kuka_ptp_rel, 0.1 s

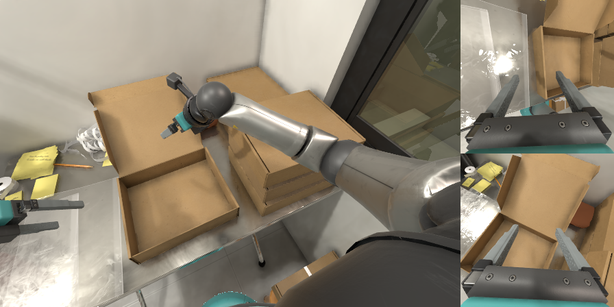R joints 37 32 -43 105 -148 67 24, 528 -74 278, 64 29 -71, 41 -91 -1, 80. L joints 35 64 -52 92 -89 53 18, 430 253 193, 27 -46 -85, 2 -88 48, 80. Torso joints 375. Camera 80 -32 670, 58 -27 -77, -42 -91 0

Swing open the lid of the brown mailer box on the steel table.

END
